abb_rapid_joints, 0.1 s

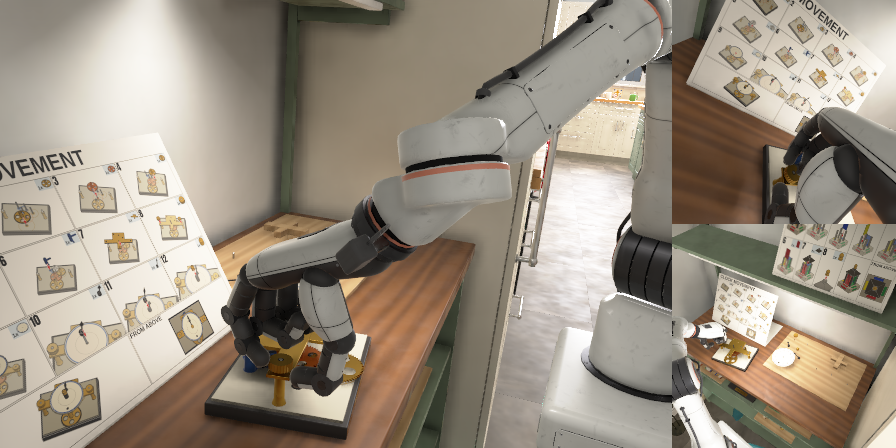R joints -64 14 102 -66 69 78, 445 475 62, 7 0 -100, 99 -15 7, 16, tips 24 41 155, 25 94 157, 9 62 105, -14 57 94, -30 55 85. Torso joints 392. Camera 187 928 390, 40 -87 -29, -90 -43 7
MoveAbsJ [-64.4,13.8,102.3,-66.2,69.0,78.2], vmax, fine, tool0;
g_MoveTo 15.9;
Set_thumb [24.5,40.9,154.7];
Set_index [24.8,94.4,156.7];
Set_middle [8.5,61.9,105.2];
Set_ring [-14.0,57.1,94.0];
Set_little [-30.4,55.3,84.6];
Set_torso [392.5];

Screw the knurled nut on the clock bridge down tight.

MoveAbsJ [-63.4,12.0,104.8,-66.0,67.3,78.3], vmax, fine, tool0;
Set_thumb [24.8,40.4,154.7];
Set_index [24.3,93.2,156.4];
Set_middle [8.5,62.0,105.4];
Set_ring [-14.1,57.1,94.2];
Set_little [-30.1,55.4,84.7];
